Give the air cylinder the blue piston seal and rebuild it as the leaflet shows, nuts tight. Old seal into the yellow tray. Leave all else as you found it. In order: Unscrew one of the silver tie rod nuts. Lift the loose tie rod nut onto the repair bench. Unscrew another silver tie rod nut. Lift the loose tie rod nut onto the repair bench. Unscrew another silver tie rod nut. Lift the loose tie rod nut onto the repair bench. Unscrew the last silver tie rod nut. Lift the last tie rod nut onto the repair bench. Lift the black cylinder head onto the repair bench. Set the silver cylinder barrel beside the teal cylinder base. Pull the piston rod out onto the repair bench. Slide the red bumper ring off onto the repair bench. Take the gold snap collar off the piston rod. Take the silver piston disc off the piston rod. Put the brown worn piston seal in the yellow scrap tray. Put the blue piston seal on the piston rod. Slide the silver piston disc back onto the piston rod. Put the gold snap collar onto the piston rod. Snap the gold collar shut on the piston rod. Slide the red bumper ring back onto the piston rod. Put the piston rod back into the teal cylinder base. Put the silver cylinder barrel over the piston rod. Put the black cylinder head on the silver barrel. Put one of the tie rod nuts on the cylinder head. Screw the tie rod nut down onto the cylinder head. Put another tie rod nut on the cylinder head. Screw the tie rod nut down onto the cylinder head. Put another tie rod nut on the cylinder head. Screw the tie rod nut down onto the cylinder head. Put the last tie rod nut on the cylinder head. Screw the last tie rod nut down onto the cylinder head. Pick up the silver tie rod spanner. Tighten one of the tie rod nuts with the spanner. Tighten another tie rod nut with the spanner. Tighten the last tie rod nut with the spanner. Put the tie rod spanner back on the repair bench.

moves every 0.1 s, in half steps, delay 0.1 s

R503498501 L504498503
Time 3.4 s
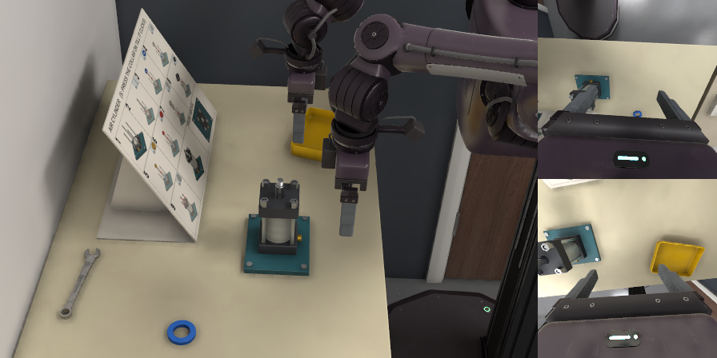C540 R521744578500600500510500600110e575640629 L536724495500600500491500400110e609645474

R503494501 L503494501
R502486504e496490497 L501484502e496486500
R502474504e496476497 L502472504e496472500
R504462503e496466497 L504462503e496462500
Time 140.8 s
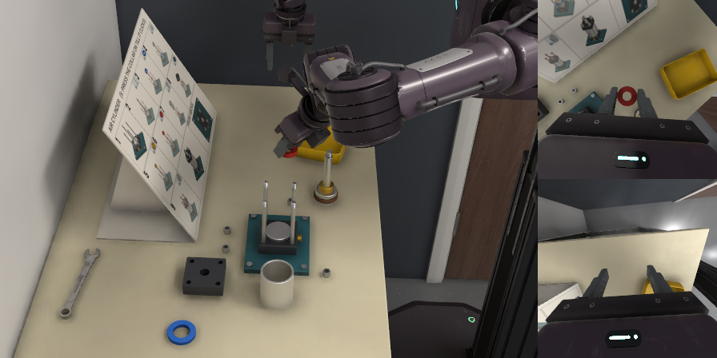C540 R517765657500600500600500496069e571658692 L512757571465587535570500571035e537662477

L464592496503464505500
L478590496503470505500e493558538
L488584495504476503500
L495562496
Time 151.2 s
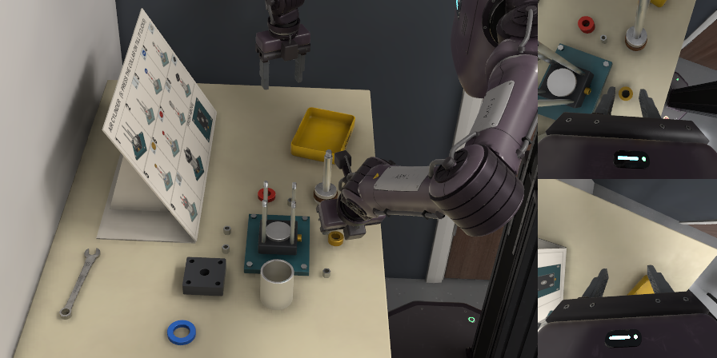C540 R514767645500600500592500538070e561657686 L539776541488584552598500522043e569672448

Re492492493 L488488597
L490492589
L493494572501500502500
L498496539
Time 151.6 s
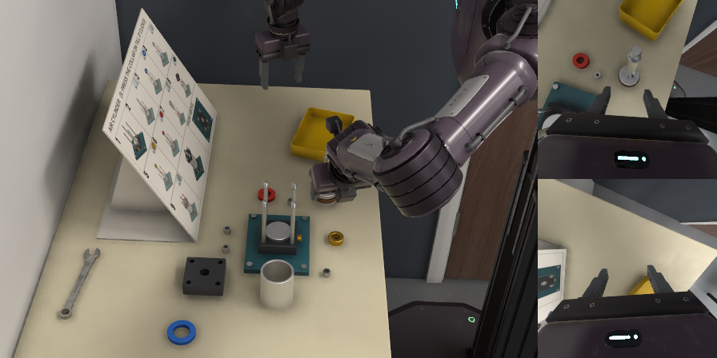C540 R513768646500600500592500538070e561656685 L536773561489585552598500522059e552676460

L503498510
hold
hold
hold
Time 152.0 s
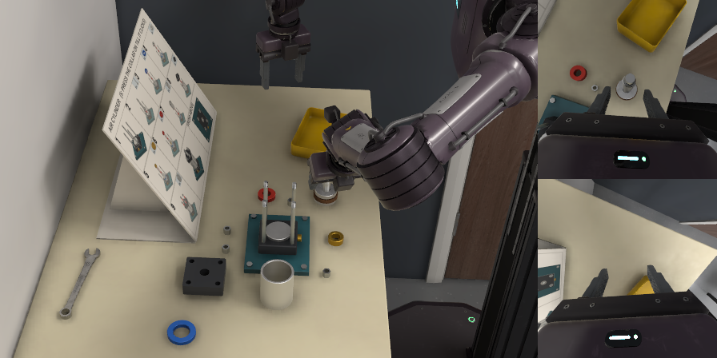C540 R514768646500600500592500538070e561656686 L536773567488585552598500522059e549677464

hold
hold
L501500497
hold
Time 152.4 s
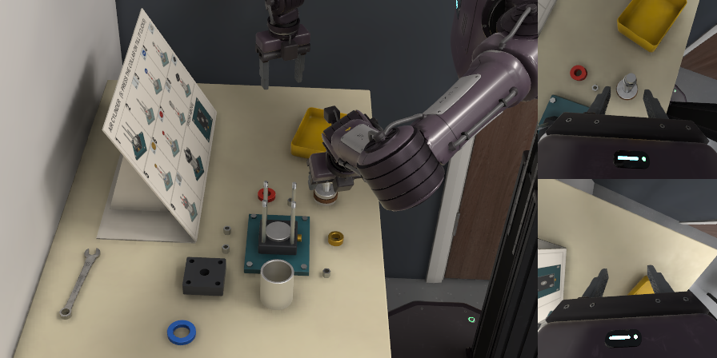C540 R514768646500600500592500538070e561656685 L536773567488585552598500521059e549677464

hold
hold
L500512509
L498524517
L499526519
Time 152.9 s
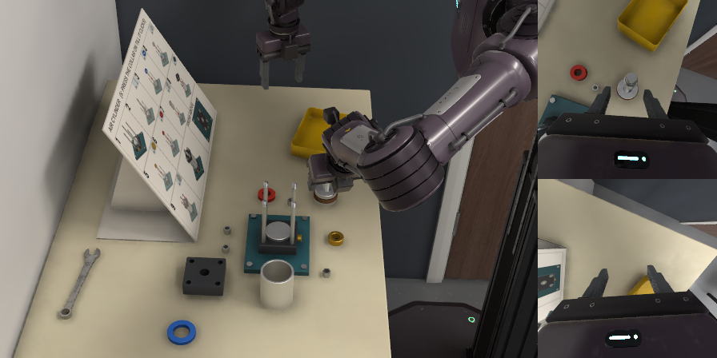C540 R514768646500600500592500538070e561656685 L535774567488585552598500522059e549678464

L499524516
R502498499 L500514509
L501504502
hold
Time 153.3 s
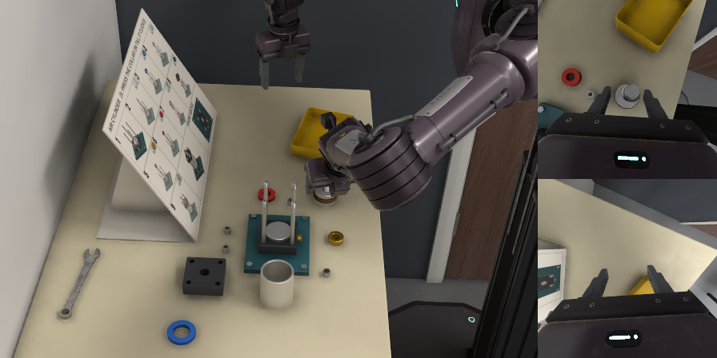C540 R514768646500600500592500538070e561656685 L535779571488585552598500521059e546682469

L502498499500500500460
L502498499500500500460
L502498499500500500460
hold
hold
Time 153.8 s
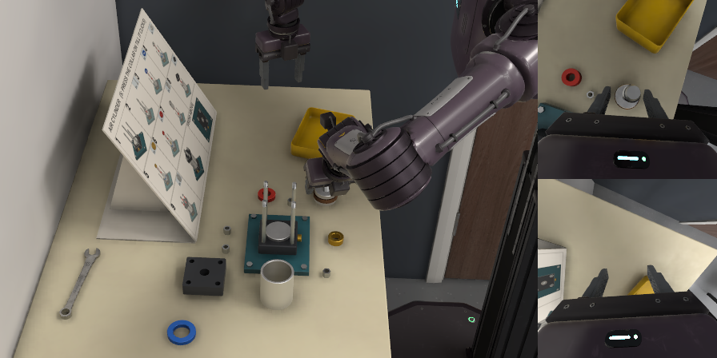C540 R514768646500600500592500538070e561656685 L535779571489585552598500521056e546682469

L502500499500500500460
L502500499500500500490
L502500499500500500490
L502500499500500500490
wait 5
L504478498
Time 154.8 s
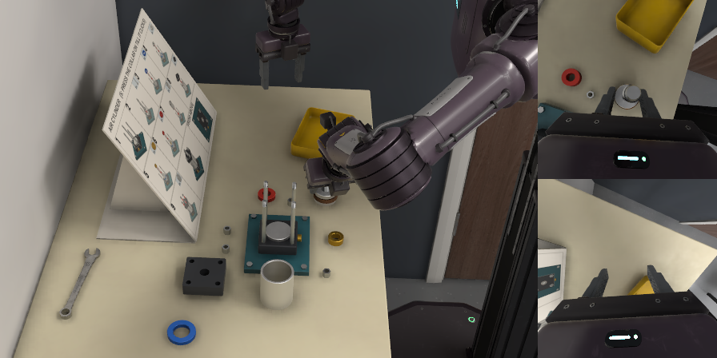C540 R514768646500600500592500538070e561656685 L534779571489585552598500521043e546682469

L504454498
L502430499
L502416499
L502410499
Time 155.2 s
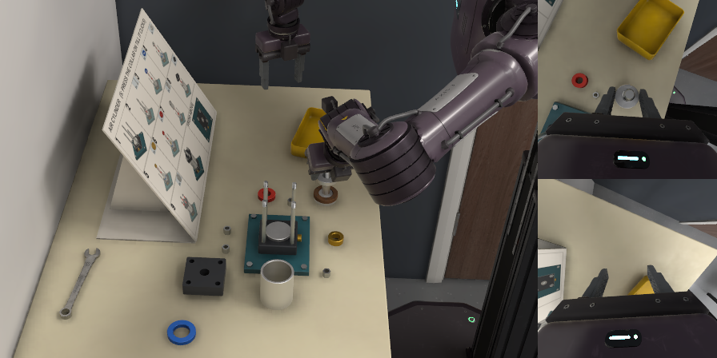C540 R514768646500600500592500538070e561656685 L535767571488585552598500522043e547677466

L503412496
L510426481
L519450463
L527504449
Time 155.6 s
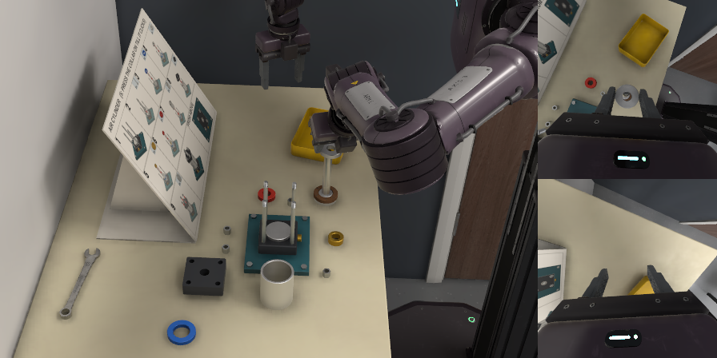C540 R513768646500600500592500538070e561656685 L536750568488585552598500522043e549668461

L529560444e547518464
L524594451e533530478
L516604467e516540496
L510604481e498542510
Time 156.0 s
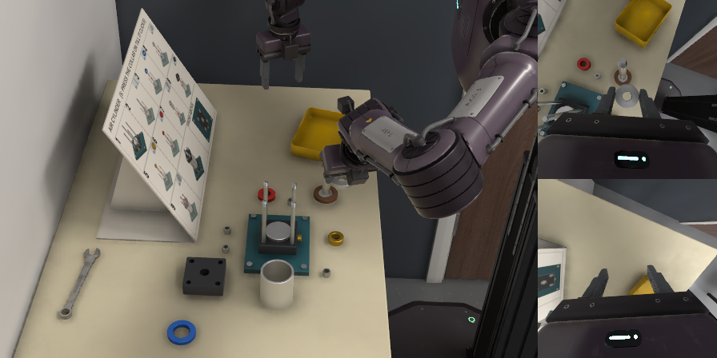C540 R514767646500600500592500538070e561656686 L541764557489585552598500521043e559671454

L506594490
L503570496
L504542498501500502516
L504518498
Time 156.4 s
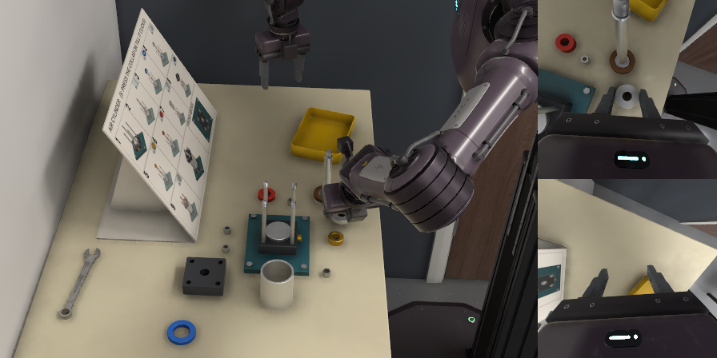C540 R513768646500600500592500538070e561656686 L542783555489585552598500521043e558680456

L502504499
hold
hold
hold
hold
